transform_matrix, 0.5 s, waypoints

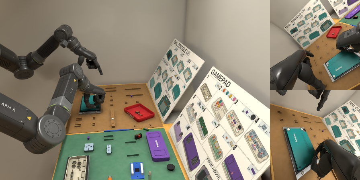R 462 91 20, 0 0 -100, 92 39 0, 0, tips 17 34 107, 19 53 107, 7 45 63, -10 43 56, -22 42 51. L 478 248 130, 0 0 -100, -96 29 0, 72, tips 15 12 123, 16 -106 123, 7 -43 75, -10 -41 66, -21 -38 59. Base. Camera 279 -889 538, 33 85 -41, 93 -36 -1
right matrix: -0.389 0.921 0.002 0.462 0.921 0.389 0.003 0.091 0.002 0.003 -1.000 0.020; gripper: 0.000; thumb: 0.017 0.034 0.107; index: 0.019 0.053 0.107; middle: 0.007 0.045 0.063; ring: -0.010 0.043 0.056; little: -0.022 0.042 0.051
left matrix: -0.294 -0.956 0.001 0.478 -0.956 0.294 0.001 0.248 -0.001 -0.001 -1.000 0.130; gripper: 0.072; thumb: 0.015 0.012 0.123; index: 0.016 -0.106 0.123; middle: 0.007 -0.043 0.075; ring: -0.010 -0.041 0.066; little: -0.021 -0.038 0.059
base: 0.000 0.000 0.000

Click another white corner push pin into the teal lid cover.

right matrix: -0.388 0.922 0.000 0.462 0.922 0.388 0.002 0.091 0.002 0.001 -1.000 0.021; thumb: 0.017 0.040 0.104; index: 0.020 0.050 0.106; ring: -0.011 0.043 0.056; little: -0.021 0.041 0.051
left matrix: -0.294 -0.956 0.000 0.478 -0.956 0.294 0.001 0.248 -0.001 0.000 -1.000 0.130
